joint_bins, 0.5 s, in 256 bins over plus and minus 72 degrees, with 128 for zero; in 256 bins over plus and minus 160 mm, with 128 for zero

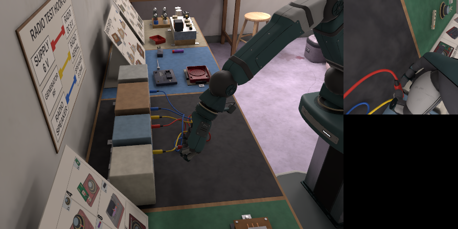R joints -13 29 95 21 -75, 674 117 62, 45 -49 -75, 33 87 -37, 2, tips 18 34 107, 19 56 108, 7 45 63. Torso joints 472. Base. Camera 833 773 655, -16 -81 -57, -98 22 -3

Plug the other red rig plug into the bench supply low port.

118 158 75 170 115 0 128 128 128 128 128 128 128 128 128 128 128 128 128
